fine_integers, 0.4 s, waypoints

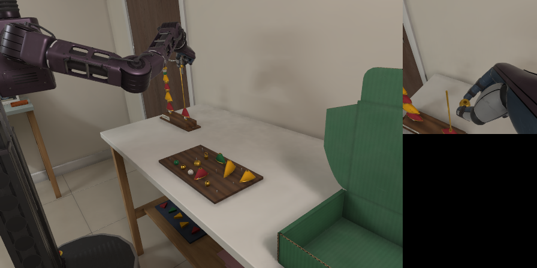R 605 -23 292, -8 57 -82, 99 13 0, 5, tips 14 26 105, 13 50 106, 6 37 55, -8 35 48, -18 34 44. Base. Camera 110 -1112 458, 42 83 -38, 87 -48 -9
60469,-2334,29239,-17359,-19678,-5484,479,1359,2613,10493,1301,5002,10595,570,3701,5458,-828,3523,4845,-1776,3409,4428,0,0,0

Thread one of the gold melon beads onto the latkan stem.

63206,1019,29692,-17654,-19507,-5589,0,1463,4228,9989,1618,3489,10008,570,3801,5358,-833,3524,4835,-1776,3509,4328,-38,2,-2
